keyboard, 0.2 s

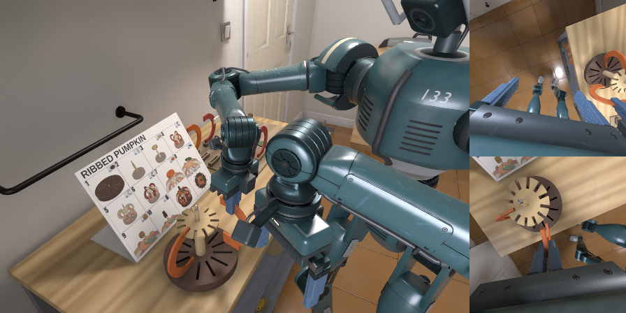R -10 491 538, -8 100 5, 65 1 76, 6. L 72 393 298, 0 100 0, -49 0 87, 110. Base. Camera 719, 0 54 84, 100 1 0

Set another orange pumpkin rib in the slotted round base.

R> a5 f23 s7 i2 q6 j2 x6
